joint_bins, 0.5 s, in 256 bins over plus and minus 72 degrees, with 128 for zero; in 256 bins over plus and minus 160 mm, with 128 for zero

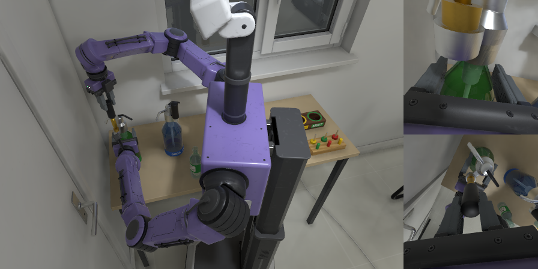R joints 105 47 93 96 -32 -129 -53, 509 -203 399, 0 0 -100, -50 -87 0, 28. L joints 49 3 98 71 -1 0 50, 509 -257 183, 36 -92 -14, -93 -37 0, 74. Torso joints 833. Base. Camera 83 585 1075, 7 -69 -72, -100 -8 -2

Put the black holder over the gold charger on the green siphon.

122 130 128 131 120 134 125 50 128 128 128 128 128 128 128 175 128 128 128 128
